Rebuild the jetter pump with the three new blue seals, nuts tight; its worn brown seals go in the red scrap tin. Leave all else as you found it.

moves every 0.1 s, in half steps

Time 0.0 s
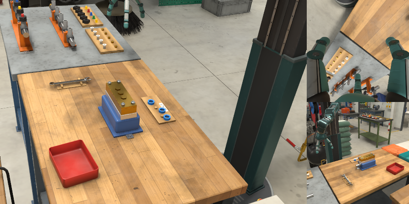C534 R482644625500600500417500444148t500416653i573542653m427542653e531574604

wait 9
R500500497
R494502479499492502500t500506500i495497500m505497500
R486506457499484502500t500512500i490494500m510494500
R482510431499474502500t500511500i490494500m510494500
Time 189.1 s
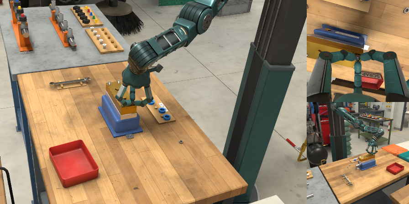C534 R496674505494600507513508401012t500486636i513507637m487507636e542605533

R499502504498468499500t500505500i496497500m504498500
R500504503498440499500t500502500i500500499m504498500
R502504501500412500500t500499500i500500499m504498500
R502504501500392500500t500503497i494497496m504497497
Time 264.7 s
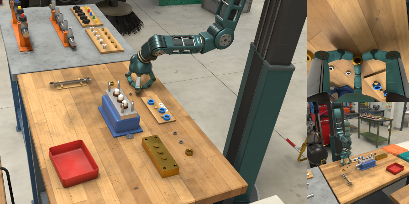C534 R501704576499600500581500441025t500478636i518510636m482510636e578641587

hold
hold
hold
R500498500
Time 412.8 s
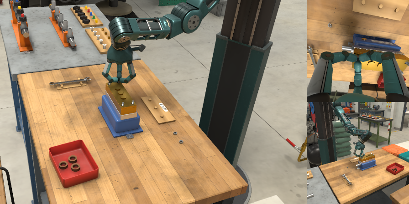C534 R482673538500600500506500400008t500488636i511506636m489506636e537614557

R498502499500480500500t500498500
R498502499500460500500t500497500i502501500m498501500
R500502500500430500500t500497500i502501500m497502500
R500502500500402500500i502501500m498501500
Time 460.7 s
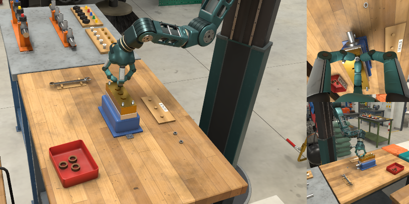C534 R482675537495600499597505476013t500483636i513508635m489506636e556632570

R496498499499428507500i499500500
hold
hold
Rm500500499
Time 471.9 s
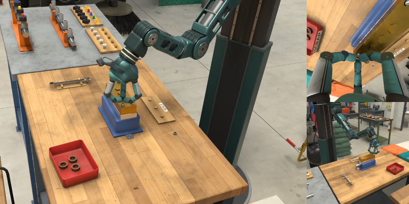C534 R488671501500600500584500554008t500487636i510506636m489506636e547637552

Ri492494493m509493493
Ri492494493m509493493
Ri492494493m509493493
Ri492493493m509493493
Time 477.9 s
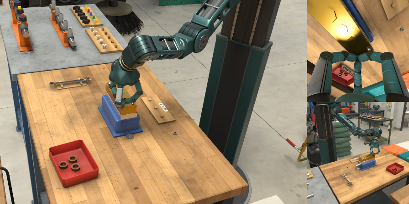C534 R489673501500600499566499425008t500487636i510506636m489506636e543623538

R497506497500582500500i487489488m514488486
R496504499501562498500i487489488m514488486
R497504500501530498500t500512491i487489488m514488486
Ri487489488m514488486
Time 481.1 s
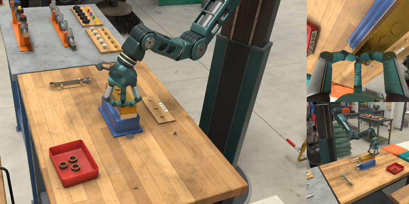C534 R489674501504600503584495553011t500487637i512507637m488507637e546638551

R501500498500508500500t500505500i496498500m502499500
R500500500500528500500t500504497i494497496m506497496
R502502501500554500500t500512489i483490484m517490484
R503502500500584500500t500520481i474485471m526485472
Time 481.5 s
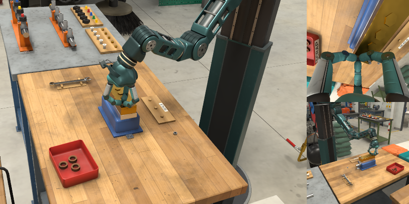C534 R489674501505600502596495526009t500488636i511506636m489507636e547637550

R503502500500606500500t500522479i472484468m528484469
R503500500500616500500
R503500500501618498500
R501500498501618498500
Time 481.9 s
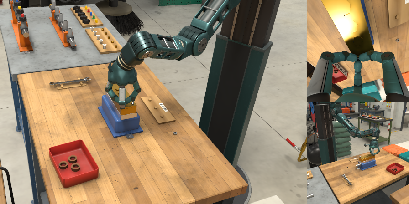C534 R489674501505600497582494444007t500489636i511506636m489506636e544629542

R501500498500616500500
R501500498502610501500
R501500498501600498500
R501500498501574498500
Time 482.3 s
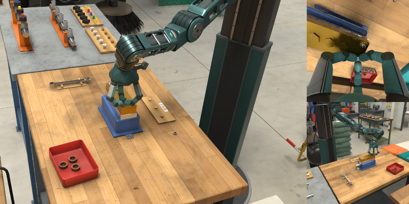C534 R489674501501600494519494402008t500489636i511506636m489506636e537614536

R500500500501536498500
hold
hold
R501500498500500500500
hold
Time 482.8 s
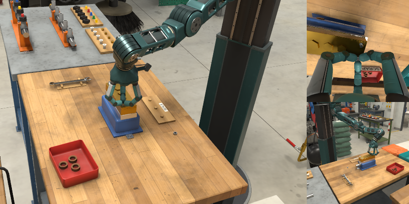C534 R489674501501600495510495401008t500489636i511506636m489506636e535608534

Rt500512491i483491486m516491487
R501500498500498500500t500501500i499500500m501500500
R501500498500496500500t500499500i501500500m499500500
Rt500498500i501501500
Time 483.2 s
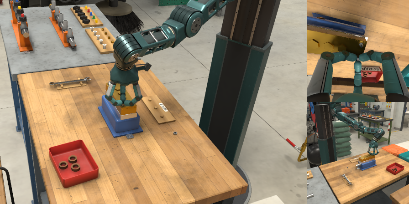C534 R489673501501600495512495401009t500487637i511506637m489506636e535609534

R500502500500484500500t500497500i502501500m498501500
R500502500500460500500t500497499i503502500m497502500
R500502500500430500500t500497499
R500500500500404500500m499501500
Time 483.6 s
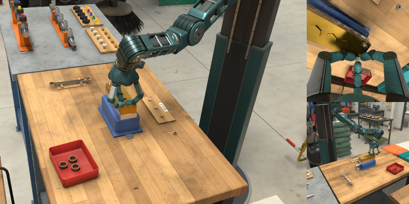C534 R489674501503600495549494413015t500484636i514508637m486508636e539617536

R500500500500388500500t500499500
R502500501500382500500
R502500501500382500500
R500500503500382500500
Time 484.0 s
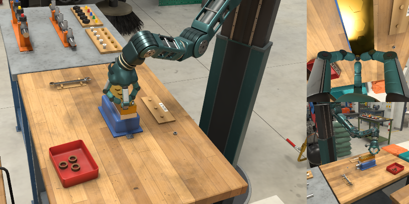C534 R489674501506600499598494482016t500483636i514508636m486508636e545631544

R499500502500382500500
R499500502500382500500
R499500502499408502500
R499500502499456502500
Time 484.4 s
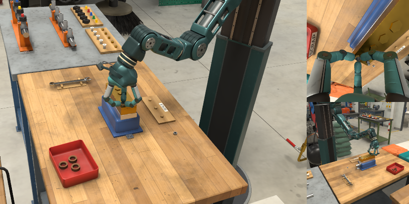C534 R489674501504600503584495553016t500483636i514508636m486508636e546637551

hold
hold
Rt500503500i498499500m502499500
R500502500500506500500t500505500i496498500m504498500
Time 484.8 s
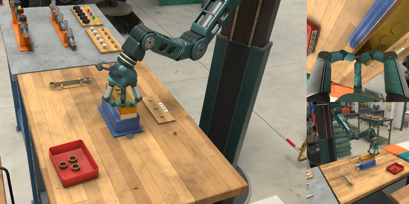C534 R489674501504600503584495554014t500485636i513508636m487507636e546638551

R500502500500524500500i496498500
R501500498500546500500t500504500i496497500m504498500
R501500498500578500500t500503498i494497496m505497496
R503502500501604498500t500512490i483490484m517490485
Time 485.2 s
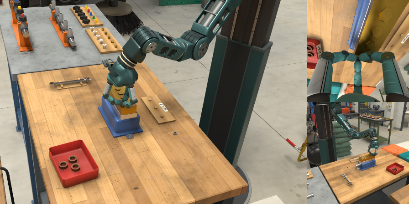C534 R489674501506600501599494512008t500488636i511506637m489506636e547636549

R501502498500616500500t500519482i475485471m525486472
R501500498500618500500t500522480i473484468m527484469
R501500498500618500500
R501500498501618498500
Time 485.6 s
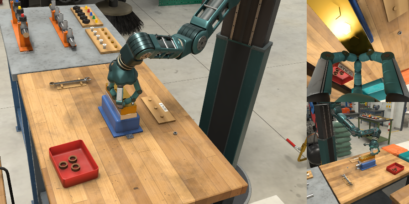C534 R489674501505600496572494431007t500488636i510506636m489506636e543627541

R501502498503620500500t500521479
R501500498502612501500
R503500500502568501500
R502500501501524498500
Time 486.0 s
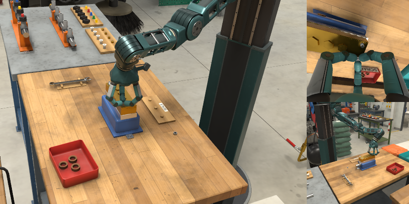C534 R489674501500600495516495401007t500488636i511506636m489506636e536612535

hold
hold
R501500498t500517485i478487477m522487477
R501500498500498500500t500506496i491495494m509495494
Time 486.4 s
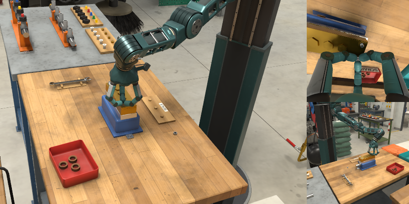C534 R489674501501600495516495401007t500488636i511506636m489506636e536610535

Rt500499500i500500501m500500501
R501500498500494500500t500498500i501501500m499501500
R501502498498478499500t500498500i502501500m498501500
R500502500500456497500t500497500i503502500m497502500
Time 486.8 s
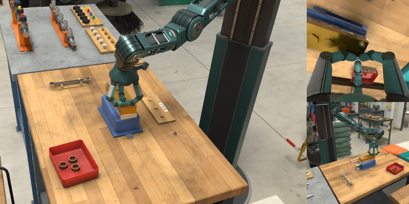C534 R489674501502600494528494404011t500486636i512507637m488507636e537613535

R500502500498424496500t500497500
R498500499498396496500i502501500m498501500
R500500500499384494500
R500500500502382494500
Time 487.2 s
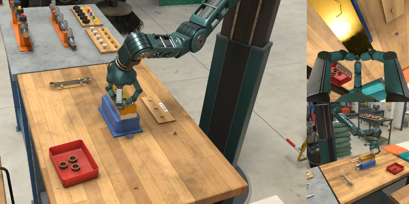C534 R489674500510600499586491451016t500483636i514508637m486508637e542625540

R502500501504384495500
R500500500503384497500
R499500502504382495500
R499500502505390497500
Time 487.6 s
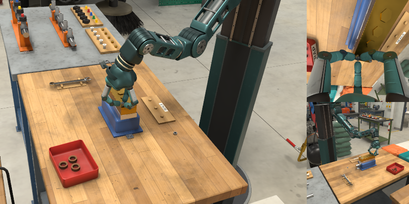C534 R489674501509599511593488535016t500483636i514508637m486508637e544632546

R499500502503432500500
hold
hold
R502502501500500500500
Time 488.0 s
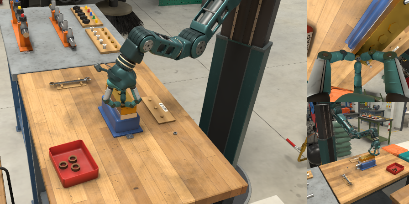C534 R489674501506599513584488552016t500483636i514508637m486508637e545634547

hold
Rt500503500i497498500m503499500
R500500500500502500500t500505500i495497500m504497500
R501500498500508500500t500505500
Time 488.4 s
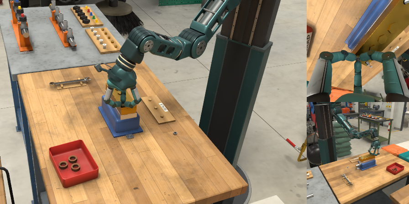C534 R489674501506599513585488552010t500487636i512507637m488507637e545634548

R501500498500530500500t500504500i499500499m505497500
R500502500500558500500t500504497i493496494m506496495
R502502501501588498500t500513490i481489483m517490484
R502502501501608498500t500520481i473485471m525485471
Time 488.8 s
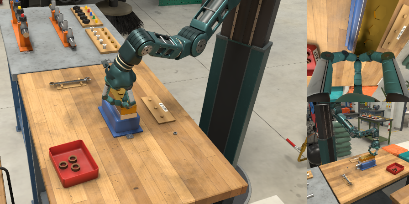C534 R489674501513599508599487503008t500487637i510506636m490506636e544631545

R500500500500616500500t500522479i472484469m527484468
R500500500500618500500
R500500500500618500500
R502500501502618501500
